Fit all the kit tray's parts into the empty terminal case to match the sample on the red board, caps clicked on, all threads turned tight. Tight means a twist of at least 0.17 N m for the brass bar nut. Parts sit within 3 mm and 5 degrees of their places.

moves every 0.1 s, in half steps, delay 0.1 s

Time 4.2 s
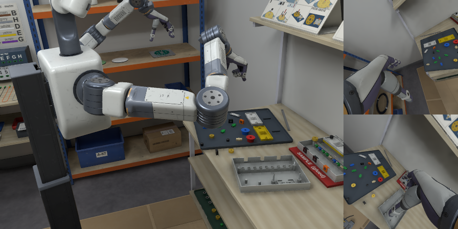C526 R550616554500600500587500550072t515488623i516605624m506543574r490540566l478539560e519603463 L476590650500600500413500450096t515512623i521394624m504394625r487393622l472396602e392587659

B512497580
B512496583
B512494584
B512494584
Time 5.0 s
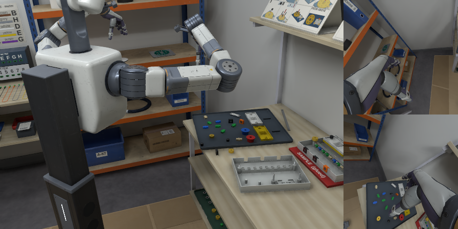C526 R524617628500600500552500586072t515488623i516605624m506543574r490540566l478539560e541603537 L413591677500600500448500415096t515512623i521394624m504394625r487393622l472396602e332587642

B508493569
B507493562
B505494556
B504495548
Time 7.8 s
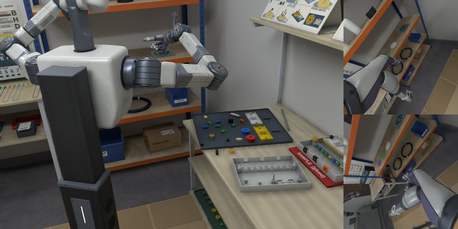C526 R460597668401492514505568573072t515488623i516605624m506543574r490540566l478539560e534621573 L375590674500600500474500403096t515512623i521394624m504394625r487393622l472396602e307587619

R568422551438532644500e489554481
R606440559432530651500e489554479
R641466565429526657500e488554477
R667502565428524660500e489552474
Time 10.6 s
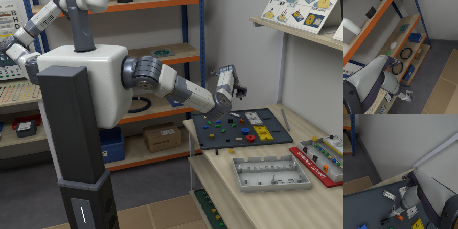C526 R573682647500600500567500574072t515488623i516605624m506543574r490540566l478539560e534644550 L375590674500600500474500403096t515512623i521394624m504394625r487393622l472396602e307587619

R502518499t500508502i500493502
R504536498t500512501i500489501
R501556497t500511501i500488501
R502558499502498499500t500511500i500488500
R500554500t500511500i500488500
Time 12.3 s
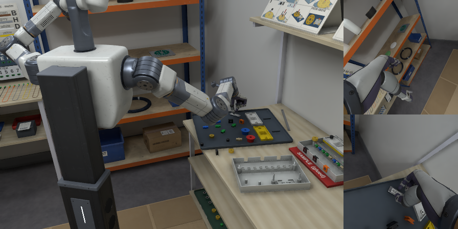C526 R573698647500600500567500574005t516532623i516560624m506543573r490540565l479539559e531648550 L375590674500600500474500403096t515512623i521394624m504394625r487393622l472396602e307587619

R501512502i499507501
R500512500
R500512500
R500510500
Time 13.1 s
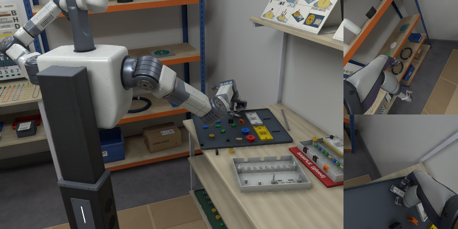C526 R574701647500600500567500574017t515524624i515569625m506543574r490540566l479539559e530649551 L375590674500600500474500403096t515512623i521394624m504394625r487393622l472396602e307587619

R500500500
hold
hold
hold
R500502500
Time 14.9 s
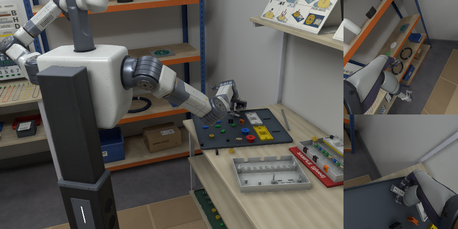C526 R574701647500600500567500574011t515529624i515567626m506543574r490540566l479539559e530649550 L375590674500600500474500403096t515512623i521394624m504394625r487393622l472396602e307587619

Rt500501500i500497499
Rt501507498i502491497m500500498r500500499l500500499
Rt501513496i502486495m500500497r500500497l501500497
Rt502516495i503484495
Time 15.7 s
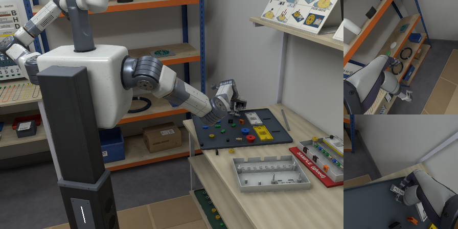C526 R573698647500600500568500574006t515532624i516562625m506544570r490540562l479539555e531648550 L375590674500600500474500403096t515512623i521394624m504394625r487393622l472396602e307587619

R507406460500528500500m500500497r500500497l500500498
R512424421500536500500
R518452385500544500500m500500497r500501497l500501498
R522476369500548500500
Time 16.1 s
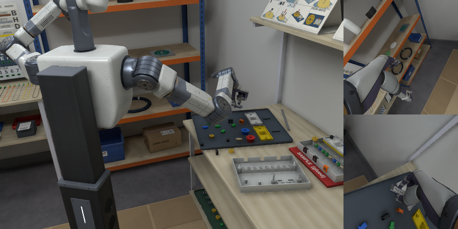C526 R575682637500600500581499559006t515532624i516562625m507544566r490540559l479539553e535646539 L375590674500600500474500403096t515512623i521394624m504394625r487393622l472396602e307587619

R524492363499554503500
R522500364499558503500t502516495m500501498r500501499l500501499
R520502365498560501500e503496416
R520502365497562499500e498496420
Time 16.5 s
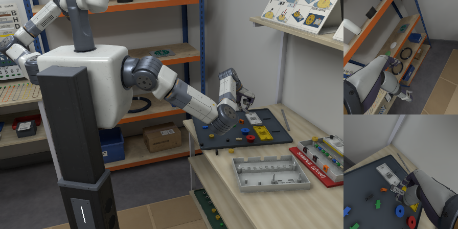C526 R579680610500600501597500526006t515532624i516562625m507544564r490541557l479541551e537647521 L375590674500600500474500403096t515512623i521394624m504394625r487393622l472396602e307587619

R522502364498564501500r499501499l500501499e493500429
R522502364498568501500e486506436
R523502362498570501500
R521502362498570501500
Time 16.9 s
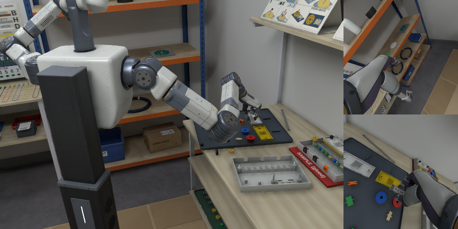C526 R582680587500600501599500489006t515532624i516562625m507545563r490542556l478542551e535647510 L375590674500600500474500403096t515512623i521394624m504394625r487393622l472396602e307587619

R522502360498570501500
R521502362498570501500
R521502362498568501500e476510460
R521504362498568501500e483498455
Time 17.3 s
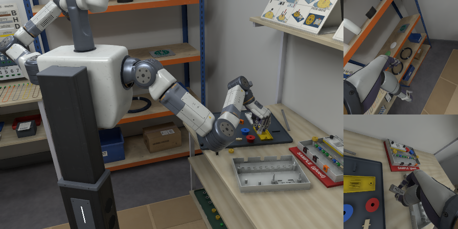C526 R586680560500600501584500445006t515532624i516562625m507545563r490542556l478542550e530650500 L375590674500600500474500403096t515512623i521394624m504394625r487393622l472396602e307587619

R521502362496564502500e505460435
R522502360496564502500e514432422
R523502362498560501500e511430424
R522502364500556500500e495452439
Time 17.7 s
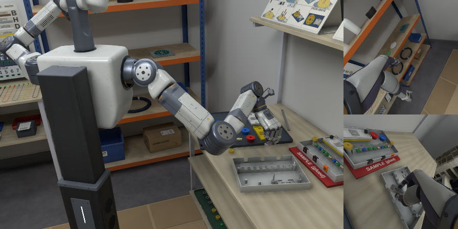C526 R590680534500600500552500415006t515532624i516562625m507545563r490542556l478542550e529644488 L375590674500600500474500403096t515512623i521394624m504394625r487393622l472396602e307587619

R520512369498552501500e485478454
R519526372498548501500e479496468
R516552395498540501500t503516495r500501500
R509574435498532501500
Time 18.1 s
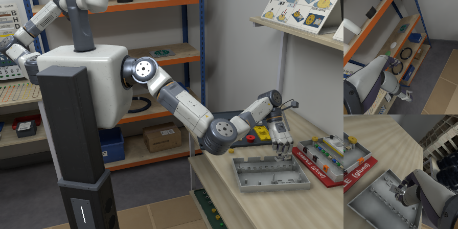C526 R594682508500600501518501402006t515532624i516562625m507545563r490542556l478542550e527638478 L375590674500600500474500403096t515512623i521394624m504394625r487393622l472396602e307587619

R504578474499522498500
R502566495499514498500
R501542502
R498520501
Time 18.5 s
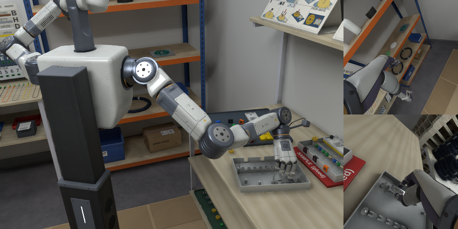C526 R595696499500600501501501400006t516533624i516562625m507545563r490543556l478542550e524643480 L375590674500600500474500403096t515512623i521394624m504394625r487393622l472396602e307587619

hold
hold
hold
R501500502
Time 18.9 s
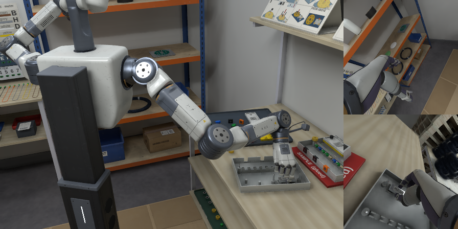C526 R595699499500600500500500400006t516533624i516562625m507545563r490543556l478542550e524644481 L375590674500600500474500403096t515512623i521394624m504394625r487393622l472396602e307587619

R501504502498502501500
R502506504
R501506502
R501506502
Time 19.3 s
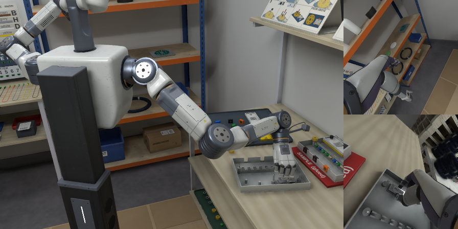C526 R595699499500600499500499400006t516533624i516562625m507545563r490543556l478542550e525644482 L375590674500600500474500403096t515512623i521394624m504394625r487393622l472396602e307587619

R500506500
R498506501
R500504500
R500504500
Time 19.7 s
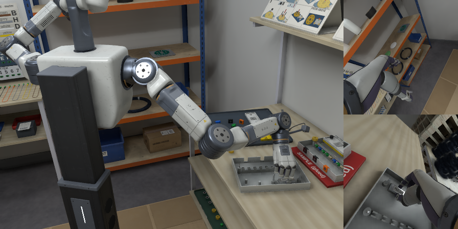C526 R595701499500600499500499400006t517533624i516562625m507545563r490543556l478542550e525644482 L375590674500600500474500403096t515512623i521394624m504394625r487393622l472396602e307587619

R500504500
R500506500
hold
hold
R500500500
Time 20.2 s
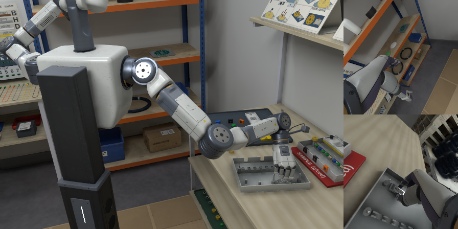C526 R595701500500600499500499400006t517533624i516562625m507545563r490543556l478542550e525644483 L375590674500600500474500403096t515512623i521394624m504394625r487393622l472396602e307587619

hold
hold
hold
hold
hold
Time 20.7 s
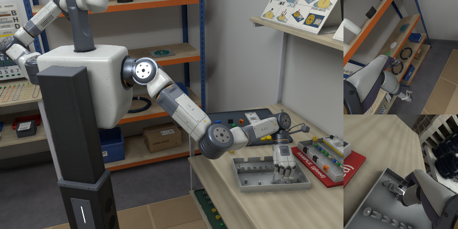C526 R595701500500600500500500400006t517533624i516562625m507545563r490543556l478542550e525644482 L375590674500600500474500403096t515512623i521394624m504394625r487393622l472396602e307587619

R500502500500498504500
R500502500497496514500
R502504499496496517500
R502506499
R500504500
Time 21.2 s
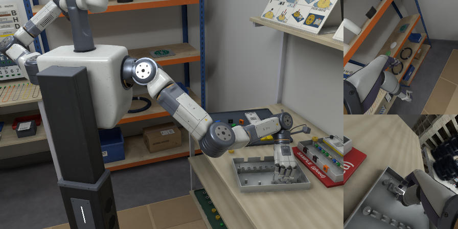C526 R595701499493600498502498400006t517533624i516562625m507545563r490543556l478542550e527643484 L375590674500600500474500403096t515512623i521394624m504394625r487393622l472396602e307587619

hold
hold
hold
hold
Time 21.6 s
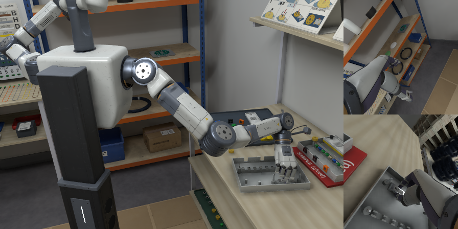C526 R595701499492600498502498400006t517533624i516562625m507545563r490543556l478542550e527643485 L375590674500600500474500403096t515512623i521394624m504394625r487393622l472396602e307587619

Rt500508498i500492498
R500500500t500499500i500499500
Rt500498500i500502500
R500494500t500496500i500504500
R500476500t500494500i500506500m500500502r500499502l500499501
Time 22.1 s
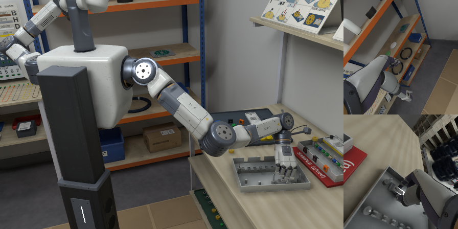C526 R595701499492600498502498400009t517531624i516564626m507545563r490543556l478542550e527643484 L375590674500600500474500403096t515512623i521394624m504394625r487393622l472396602e307587619

R501454502t499494500m500500506r500498504l501498505
R500430509500494500500r500499503l500499504
R496416521502488499500i499500499m500500506r500499506l501498504e516452471
R488426558502482499500t499499500m500499505l500499504e533428475
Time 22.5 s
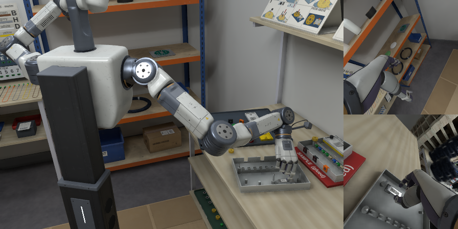C526 R595694500492600498503498400017t516525624i516570626m507544568r490541559l478540554e527641483 L375590674500600500474500403096t515512623i521394624m504394625r487393622l472396602e307587619

R481444593502478499500i499500500r500499505l501499504e548418495
R475472618502474499500m500499503r500500502e545442520
R474488627504470498500r500500502e542464536
R473498629504468498500l500500501e538478547
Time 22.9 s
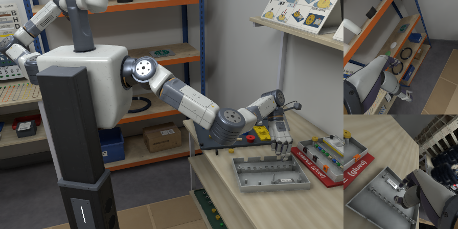C526 R592682515494600498517499402017t516524624i515570625m507543573r490540565l479539558e535628481 L375590674500600500474500403096t515512623i521394624m504394625r487393622l472396602e307587619

R473498629504466498500
R472498627504466498500
R472500627503466497500
R474502622503468497500
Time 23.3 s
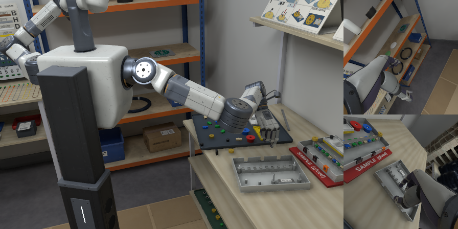C526 R587681540496600498539500408017t516524624i515570626m507543574r490541566l478539559e542624491 L375590674500600500474500403096t515512623i521394624m504394625r487393622l472396602e307587619

R476502617503472497500
R477506612504474498500
R476512617504474498500
R479528603504478498500
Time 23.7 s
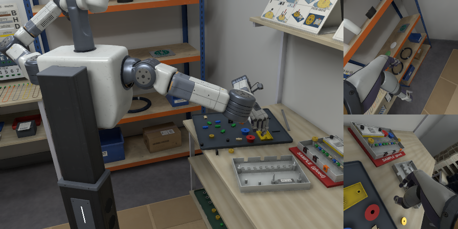C526 R582682563498600498556499417017t516524624i515570626m507543574r490541566l478539559e547624506 L375590674500600500474500403096t515512623i521394624m504394625r487393622l472396602e307587619

R485546576503482497500
R491554541501488497500
R496548515502494499500
R498532501502498499500
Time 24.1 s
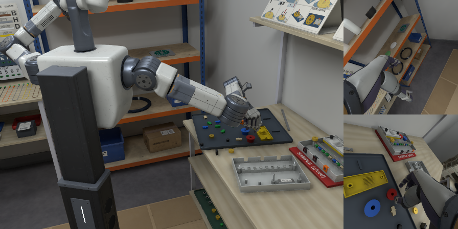C526 R579691580500600499567499425017t516524624i515570626m507543574r490541566l478539559e544635519 L375590674500600500474500403096t515512623i521394624m504394625r487393622l472396602e307587619

hold
hold
hold
R502500499t499491500i500508500
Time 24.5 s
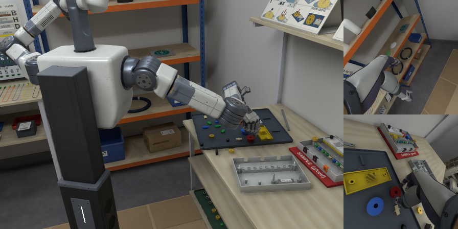C526 R579694580500600500567500426017t516524624i515570626m507543574r490541566l478539559e544636518 L375590674500600500474500403096t515512623i521394624m504394625r487393622l472396602e307587619

R502504499t499488500i500511500
R502510499
R500516500t500495500
R500518500
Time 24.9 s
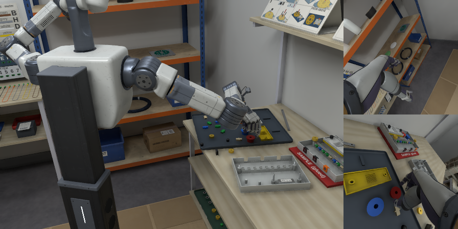C526 R579694580500600500567500426032t514514624i515579626m507543574r490541566l478539559e543636518 L375590674500600500474500403096t515512623i521394624m504394625r487393622l472396602e307587619

R500518500
R500516500
R500512500
hold
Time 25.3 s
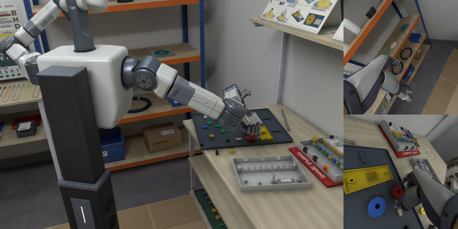C526 R579698580500600500567500426034t515513624i515581626m507543574r490541566l478539559e543638519 L375590674500600500474500403096t515512623i521394624m504394625r487393622l472396602e307587619

hold
hold
Rt500507500i500494500
Ri500489500
Ri500493500
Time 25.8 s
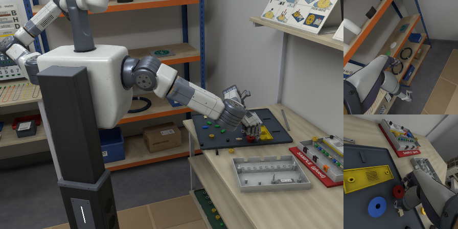C526 R579699580500600500567500426032t515514624i515580626m507543574r490541566l478539559e542638519 L375590674500600500474500403096t515512623i521394624m504394625r487393622l472396602e307587619

Rt500504500i500494500
Rt500503500
Rt500503500
Ri501495499
Rt501507499i501490498m500500498r500500498l500501498
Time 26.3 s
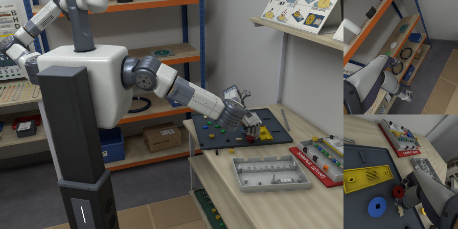C526 R579698580500600500567500426023t515520624i515572626m507543574r490541566l478539559e542638519 L375590674500600500474500403096t515512623i521394624m504394625r487393622l472396602e307587619

Rt501512498i502486497m500500497r500500497l501500497
Rm500500497l501501497
R500496500t501514497i501487497m500500497r500500497l501501497
R500478500i501487497m500500497r500500497
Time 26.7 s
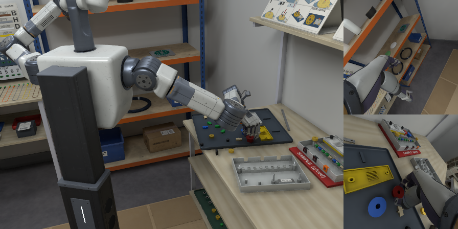C526 R579698580500600500567500426021t515520624i516569625m507543571r490541563l479539557e542638519 L375590674500600500474500403096t515512623i521394624m504394625r487393622l472396602e307587619

R500454500m500500497l500500498
R499428492500498500500m500500497r500500497l500500498
R498414481500496500500e529438470
R496432465501494502500t501513498m500500497r500501497l500501498e529426457
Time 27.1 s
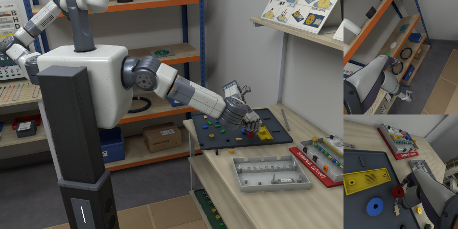C526 R579691579500600500567500426021t515521624i515569625m507543568r490541560l479540554e544635517 L375590674500600500474500403096t515512623i521394624m504394625r487393622l472396602e307587619

R495458452
R494478446501496502500
R496480445500496500500t501512498i502488497m500501498r500501498l500501499
R496484450500494500500t501511498i502489498e512416458
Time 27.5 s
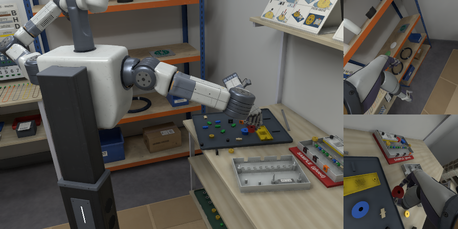C526 R578681571500600501569500428021t515521624i515569625m507543565r490541557l478541552e549621508 L375590674500600500474500403096t515512623i521394624m504394625r487393622l472396602e307587619

R494490457498494501500t501510498l500501499e504442463
R493496464i501490498m500501499r499501499e491494465
R495500463498496501500
R496500460
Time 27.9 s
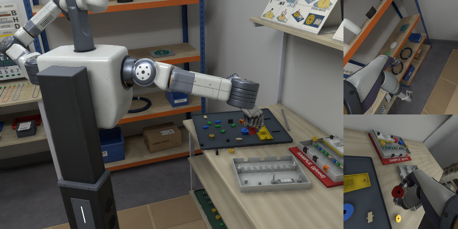C526 R577678562500600500572500431022t515520624i515569626m507544563r490542556l478542551e550610500 L375590674500600500474500403096t515512623i521394624m504394625r487393622l472396602e307587619

R497500458500496500500
R496498460500496500500t500509499i501491498
R492500442500494500500
R489500409500490500500
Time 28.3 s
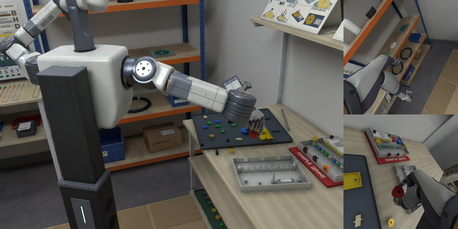C526 R576678554500600500574500433022t515520624i515569626m507545563r489543556l478542551e544618490 L375590674500600500474500403096t515512623i521394624m504394625r487393622l472396602e307587619

R486502377500488500500e408536378
R487500364499486498500e384540378
R485498365499486498500t501509498i501492498m500500501e363558394
R484500367499486498500t501508499r500500501e341574414
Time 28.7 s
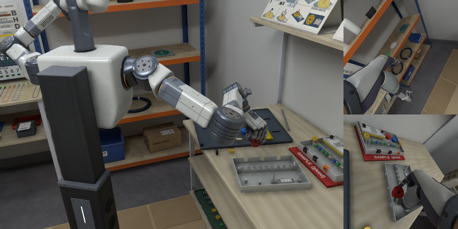C526 R573678530500600500580500440022t514520625i515569626m507545563r489543556l478542551e520629465 L375590674500600500474500403096t515512623i521394624m504394625r487393622l472396602e307587619

R486508371499488498500i501493499l501499501e337576440
R486518371498488501500t501511498i501490498e335578467
R485536391498490501500t501514497i502488497e358574494
R489558424498492501500t501513497e387570516
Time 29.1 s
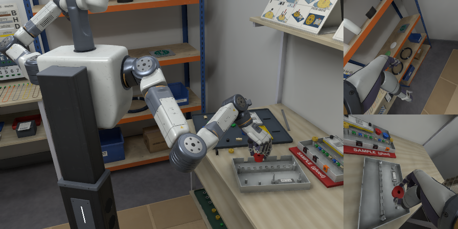C526 R571679508500600500584500446022t515520625i515570626m507545563r490543557l478541552e496640457 L375590674500600500474500403096t515512623i521394624m504394625r487393622l472396602e307587619

R494568461499494498500t501511498i502489497m500500499r500501499l500500499e426556525
R499560487499496498500t501512498i501488497e459534522
R501542497t501513497i501487497
R501520502t501514497
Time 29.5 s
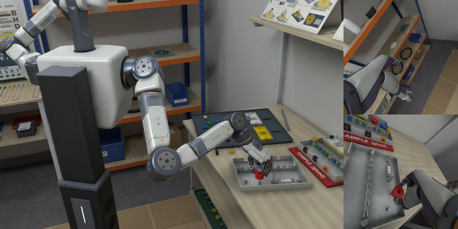C526 R569691497500600500586500450022t515521624i515569625m507545563r490543556l478541551e479651461 L375590674500600500474500403096t515512623i521394624m504394625r487393622l472396602e307587619

hold
hold
hold
hold
R501500502
